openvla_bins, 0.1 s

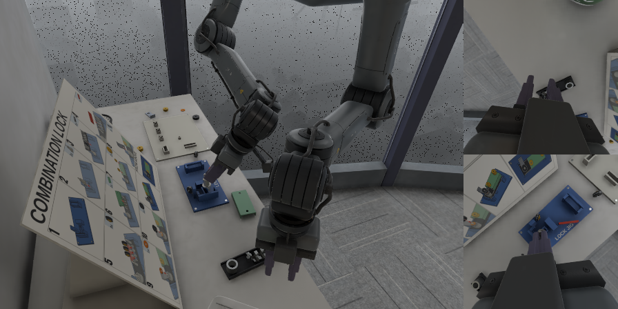R -52 54 801, -52 61 59, 20 -58 79, 4. L 88 204 565, -2 80 60, -97 -16 18, 30. Base. Camera 595, 2 -80 -60

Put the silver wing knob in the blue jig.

128 129 128 129 124 133 0 128 128 128 128 128 128 81 128 128 128
